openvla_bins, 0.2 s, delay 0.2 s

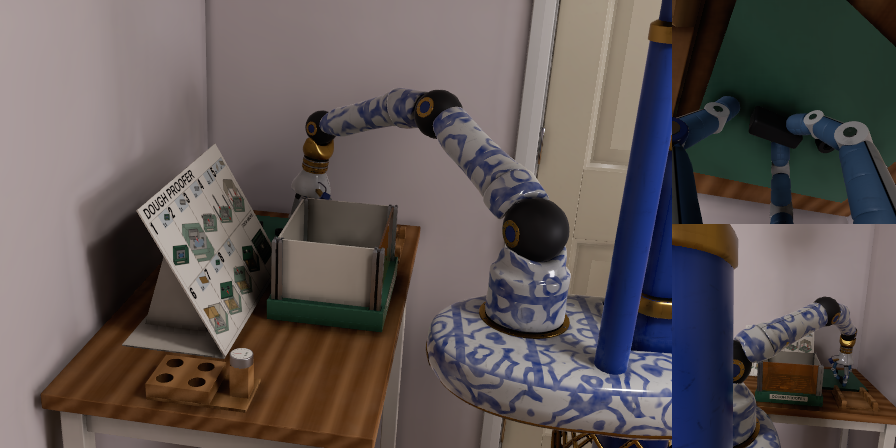R -76 10 1975, -18 91 38, -97 -23 9, 38, tips 0 -53 146, 14 4 143, -13 3 143. Base. Camera 767, 4 -93 -36

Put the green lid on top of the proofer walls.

132 109 120 128 127 132 41 128 128 128 128 128 128 128 128 128 128 128 128
